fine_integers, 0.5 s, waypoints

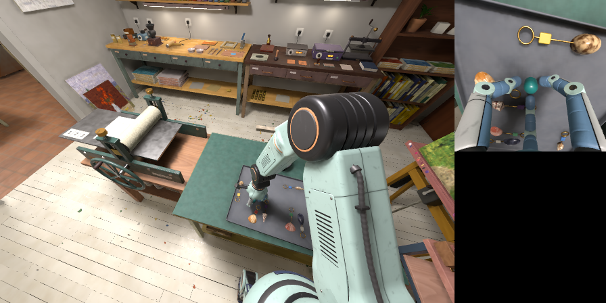R 367 173 28, -1 -1 -100, 92 -39 -1, 35, tips 0 -26 147, 22 13 146, -22 13 146. Base. Camera 43 229 767, 62 16 -77, 24 -97 0
36748,17251,2843,-26219,-17276,200,3535,0,-2568,14673,2222,1271,14642,-2227,1292,14607,0,0,0

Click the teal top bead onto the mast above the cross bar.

36778,17259,2269,-26243,-17292,71,3017,0,-2068,14673,1822,1071,14642,-1927,1092,14707,0,1,0
